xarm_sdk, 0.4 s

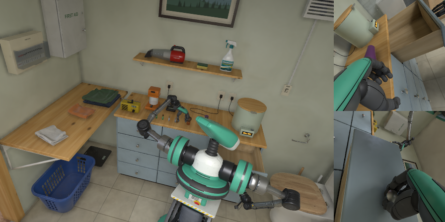R 386 -183 735, 97 25 -4, -20 84 50, 7, tips 16 37 122, 21 57 123, 5 61 123, -13 59 122, -27 61 109. L 484 349 1005, 1 0 -100, -52 86 0, 44, tips 15 -18 125, 21 -76 125, 4 -76 125, -12 -77 121, -28 -78 109. Base. Camera -970 -147 2011, 78 35 -52, 46 -88 10
right.set_servo_cartesian([385.9, -183.0, 735.5, 94.7, 59.8, 108.6])
right.set_gripper_position(61)
right.move_thumb(15.8, 37.0, 122.4)
right.move_index(20.6, 57.0, 123.2)
right.move_middle(4.8, 60.8, 122.7)
right.move_ring(-12.8, 59.3, 121.8)
right.move_little(-27.5, 60.8, 109.4)
left.set_servo_cartesian([484.5, 349.4, 1004.8, -179.7, 0.4, -149.0])
left.set_gripper_position(386)
left.move_thumb(15.5, -17.5, 124.5)
left.move_index(21.0, -76.1, 125.2)
left.move_middle(4.2, -76.2, 125.1)
left.move_ring(-12.4, -76.6, 121.5)
left.move_little(-27.8, -78.4, 109.2)
base.move(0.0, 0.0, 0.0)

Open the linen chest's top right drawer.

right.set_servo_cartesian([380.1, -183.6, 735.1, 95.6, 59.8, 109.3])
right.set_gripper_position(2)
right.move_thumb(17.4, 62.2, 111.2)
right.move_index(20.6, 45.7, 118.8)
right.move_middle(5.1, 52.4, 119.7)
right.move_little(-27.5, 61.5, 109.4)
left.set_servo_cartesian([484.4, 350.0, 1004.5, -179.7, 0.4, -148.9])
left.set_gripper_position(384)
left.move_thumb(15.4, -17.6, 124.5)
left.move_index(21.0, -75.9, 125.2)
left.move_middle(4.2, -76.3, 125.0)
left.move_ring(-12.4, -76.7, 121.5)
left.move_little(-27.8, -78.5, 109.2)
